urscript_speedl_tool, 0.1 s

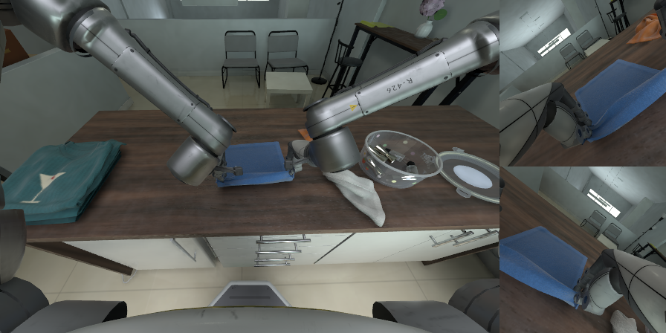R 138 428 367, -4 100 8, -9 -8 99, 0, tips 16 36 133, 24 50 134, 5 51 135, -11 51 132. L -93 438 348, 3 100 8, 3 8 -100, 0, tips 16 -35 134, 24 -51 135, 8 -53 136, -11 -51 132. Base. Head 0 49. Camera 1378, 0 75 66, 100 0 0

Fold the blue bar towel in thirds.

speedl(in_tool([0.003, 0.042, 0.034, 0.00, 0.00, 0.00]), a=5) # right
rq_move(255) # right
set_thumb([0.000, 0.000, 0.000]) # right
set_index([0.000, 0.000, 0.000]) # right
set_middle([0.000, 0.000, 0.000]) # right
set_ring([0.000, 0.000, 0.000]) # right
speedl(in_tool([0.005, -0.026, 0.033, 0.00, 0.00, 0.00]), a=5) # left
rq_move(254) # left
set_thumb([0.000, 0.000, 0.000]) # left
set_index([0.000, 0.000, 0.000]) # left
set_middle([0.000, 0.000, 0.000]) # left
set_ring([0.000, 0.000, 0.000]) # left
set_base([0.000, 0.000, 0.00])
set_head([0.00, 0.00])
